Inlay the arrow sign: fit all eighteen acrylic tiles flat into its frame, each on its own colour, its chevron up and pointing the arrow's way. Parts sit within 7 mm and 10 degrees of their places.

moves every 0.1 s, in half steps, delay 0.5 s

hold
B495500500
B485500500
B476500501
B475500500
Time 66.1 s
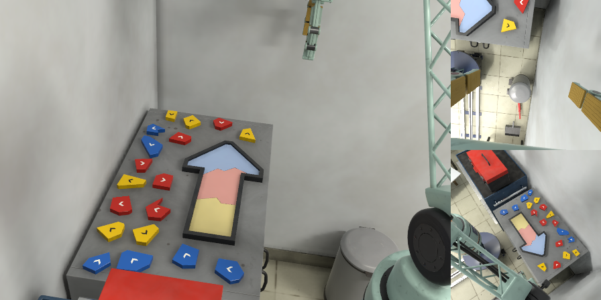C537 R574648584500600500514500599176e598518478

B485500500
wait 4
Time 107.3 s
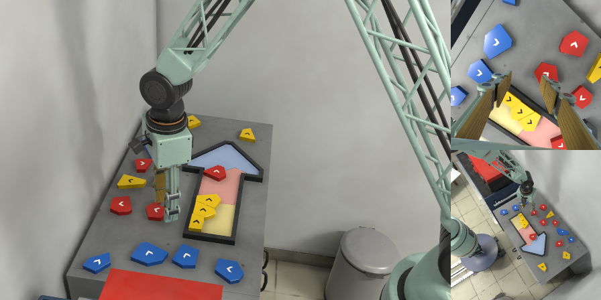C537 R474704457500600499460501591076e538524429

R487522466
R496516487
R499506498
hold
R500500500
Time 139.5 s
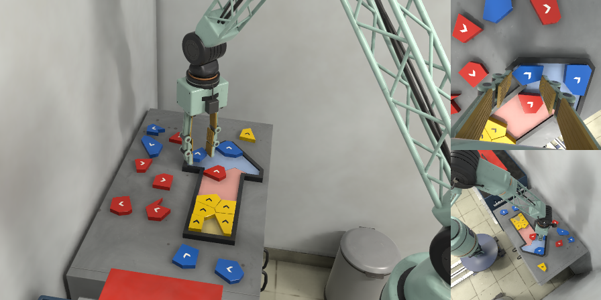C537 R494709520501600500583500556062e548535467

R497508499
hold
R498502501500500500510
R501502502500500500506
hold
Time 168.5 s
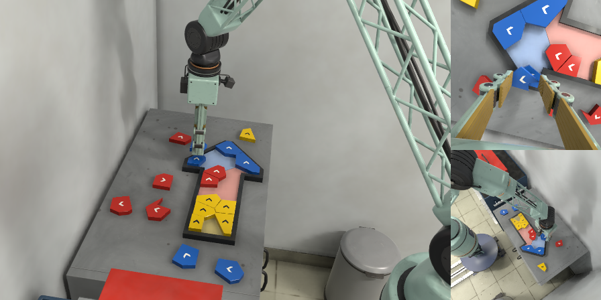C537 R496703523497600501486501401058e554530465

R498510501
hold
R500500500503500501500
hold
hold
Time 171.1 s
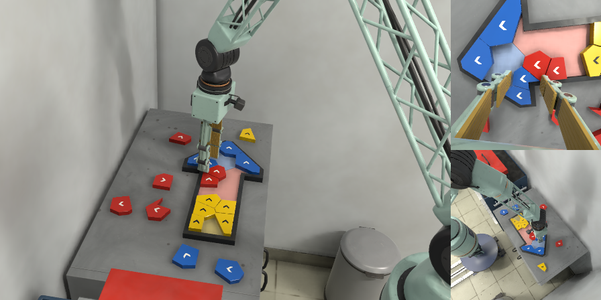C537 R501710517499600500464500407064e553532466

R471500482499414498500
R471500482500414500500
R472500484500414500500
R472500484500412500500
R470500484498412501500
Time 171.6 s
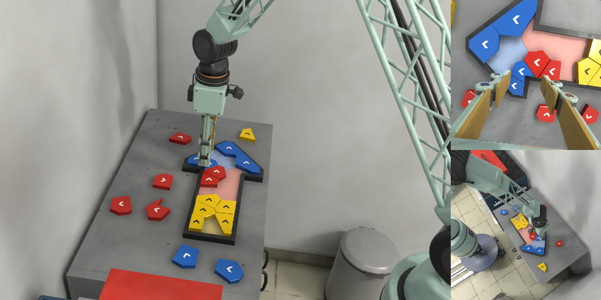C537 R498704515499600500496500400067e553529463

R472500484498412501500
R472500484500412500500
R471500482501414502500
R472500484501414502500
R472500484498414501500
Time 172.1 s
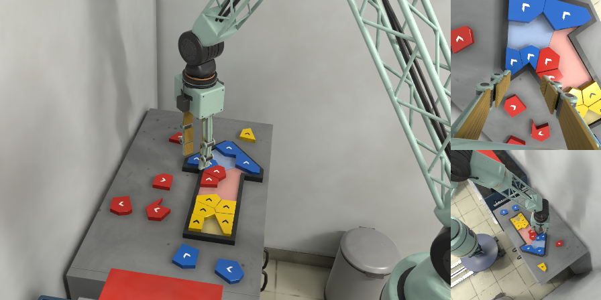C537 R490704510500600500575500434067e547531460

R471500482498412501500
R472502484500412500500
R472502484501412502500
R471504482501414502500
R474510483499416503500
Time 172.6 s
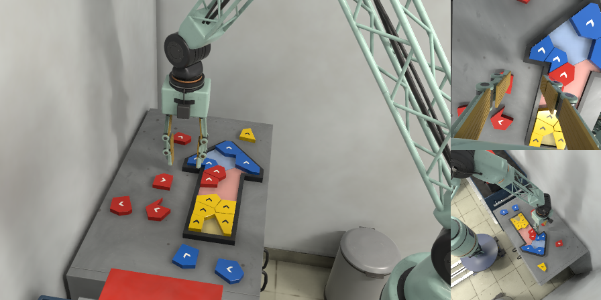C537 R482704506500600500600500509067e543532457

R477518486498424501500
R482524491500442500500
R487522492501464502500
R494514495501484502500
R500506500
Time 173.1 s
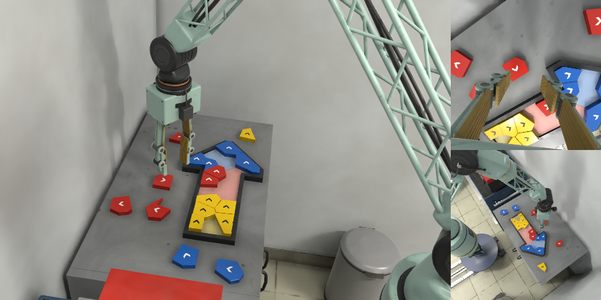C537 R475705502501600500568499574067e539534454

hold
hold
hold
R500506500
R498512501
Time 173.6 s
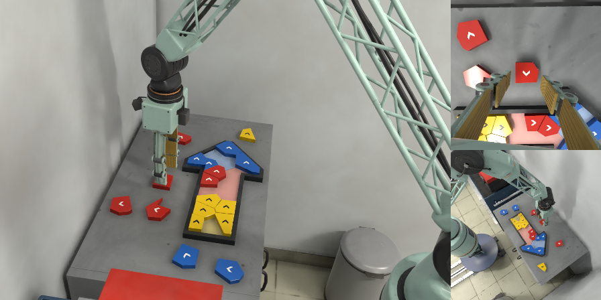C537 R471710499501600500527500596067e535537454

R498524501
R500530500
R500528500
R500518500
hold
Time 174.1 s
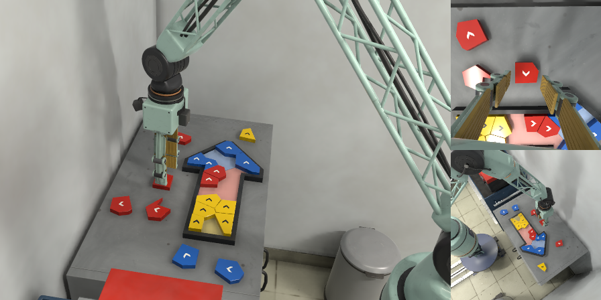C537 R471711499500600500528500596067e535538455

R500502500
hold
R500500500500500500480
hold
hold
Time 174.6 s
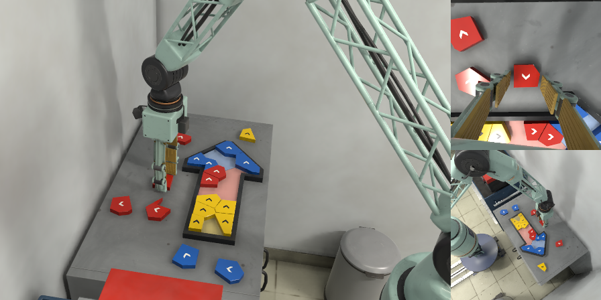C537 R471716500500600500528500596067e532541457

hold
hold
hold
hold
R500500500500500500490
hold
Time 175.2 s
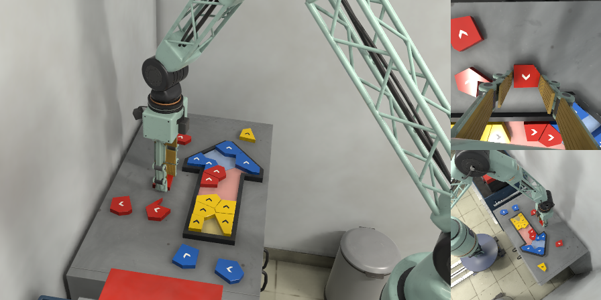C537 R471717499500600500528500596055e532541457

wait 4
R500494500
R500484500
R500464500500498500500
R504450499500496500500
R518448497500482500500
R535458491499466498500
R554476485497446499500
R568490483499430498500
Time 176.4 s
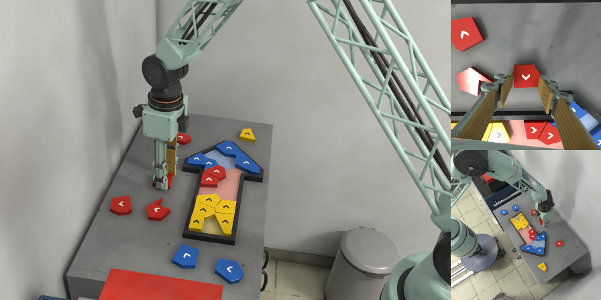C537 R471714499500600500528500596054e533540456

R576500480499422498500
R578498480499422496500
R579500479499420496500
R579500479501420496500
R578500480501422496500
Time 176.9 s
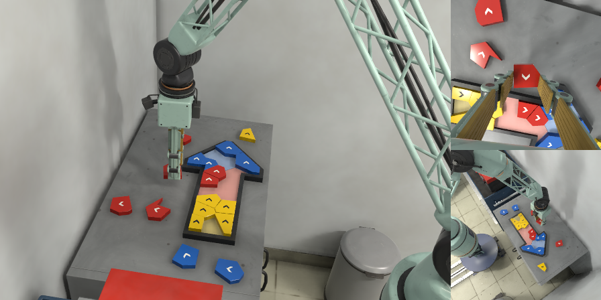C537 R482704497499600501489499599054e544529451

R576498480501422496500
R574500481499422496500
R560504483499438496500
R539510490499462496500
R518516497499482496500
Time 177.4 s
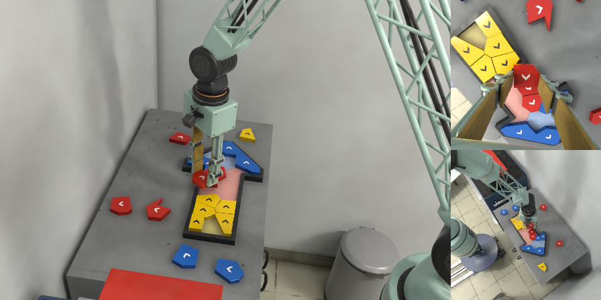C537 R502704491499600502425498566054e554522449

R506520498
R500516500500498500500
R498510501
hold
hold
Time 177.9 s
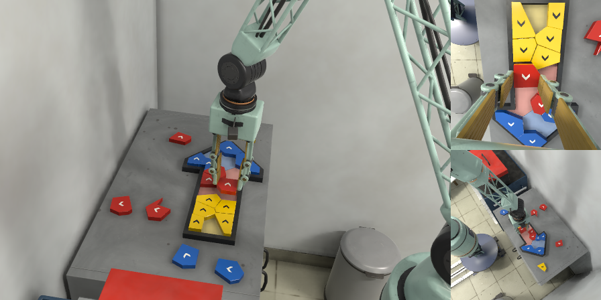C537 R516706488500600501403499525054e560518448

hold
R500502500502502499500
R498508501
R498512501
R500514500
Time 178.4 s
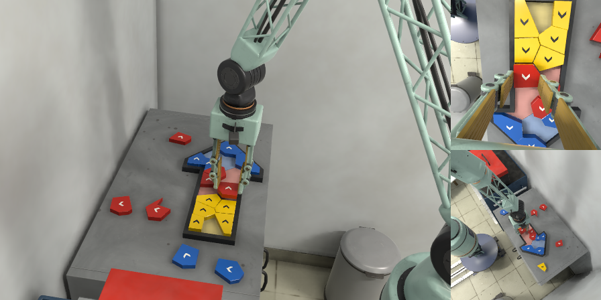C537 R516709488500600501403500524054e558520450

R500514500501500502500
R500514500
R501510497
R501508497
hold
R500504500500500500510
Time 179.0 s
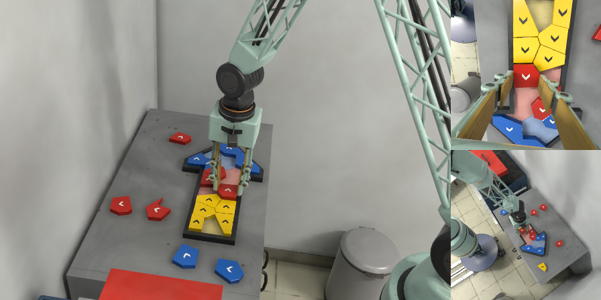C537 R515711488500600502403500524054e556522451

R502502499500500500506
hold
R500500500
hold
hold
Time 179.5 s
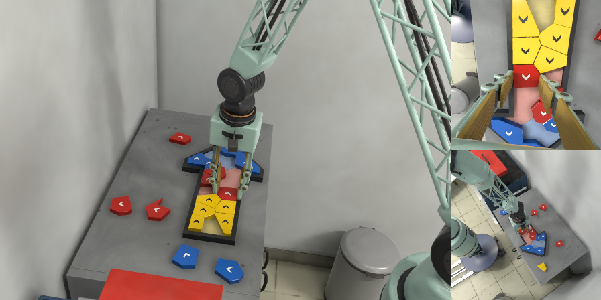C537 R516713488499600502403499524054e555523452

hold
R500496500
R499488498
R499474496
R496464489500500500506
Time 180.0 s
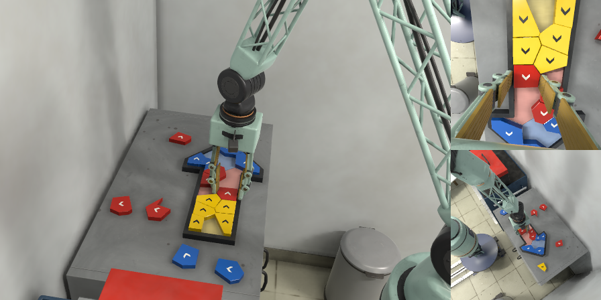C537 R516714488499600502403499524061e555523452

R485462465500502500500
R471468436499506498500
R456482407497508499500
R448494386497508499500
R442500376496508499500
R441502372496510501500
